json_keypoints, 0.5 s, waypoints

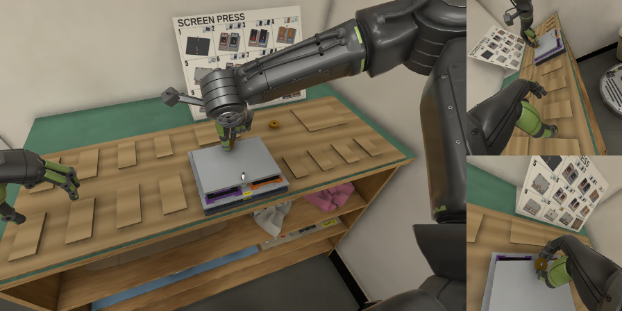R 504 -151 76, 1 1 -100, 86 -50 0, 23, tips 14 28 124, 24 66 125, 7 66 125, -10 43 56, -22 42 51. L 420 222 106, 0 0 -100, -35 94 0, 70, tips 15 -5 125, 24 -89 125, 6 -90 125, -10 -40 66, -22 -39 59. Base. Head -19 46. Camera 98 -25 465, 66 -23 -72, -32 -95 0
{"right": {"points": [502.5, -152.6, 195.8, 485.2, -140.7, 75.7, 522.2, -162.2, 75.9], "thumb": [14.2, 28.4, 124.0], "index": [23.7, 66.3, 125.0], "middle": [6.8, 66.1, 125.0], "ring": [-10.0, 43.4, 55.6], "little": [-21.8, 41.6, 51.0]}, "left": {"points": [419.9, 221.5, 226.4, 403.7, 263.6, 106.5, 435.4, 179.7, 106.3], "thumb": [15.2, -4.6, 124.6], "index": [23.9, -89.0, 125.4], "middle": [6.5, -89.6, 125.0], "ring": [-9.8, -40.0, 65.8], "little": [-21.5, -39.3, 59.3]}, "base": [0.0, 0.0, 0.000], "head": [-0.330, 0.801]}

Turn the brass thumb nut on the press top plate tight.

{"right": {"points": [505.6, -152.3, 195.9, 484.0, -142.7, 76.0, 525.1, -163.0, 75.8], "thumb": [14.3, 25.7, 124.2], "index": [23.8, 68.9, 125.2], "middle": [6.5, 68.6, 125.0], "ring": [-10.3, 42.8, 55.7], "little": [-21.4, 41.5, 51.0]}, "left": {"points": [420.1, 222.2, 226.1, 403.7, 264.2, 106.2, 435.5, 180.4, 106.0], "thumb": [15.4, -4.9, 124.3], "index": [23.9, -89.3, 125.4], "middle": [6.5, -89.9, 124.9], "ring": [-9.8, -40.1, 65.4], "little": [-21.4, -39.2, 59.3]}, "base": [-0.1, -0.1, 0.000]}
